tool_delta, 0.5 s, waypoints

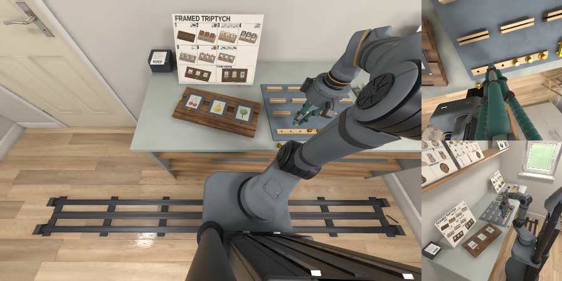R 371 492 352, 0 100 1, 88 0 48, 13. Base. Camera 564, 0 89 47, 100 0 0

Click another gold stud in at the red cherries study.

R659391485501500512494 B500500500
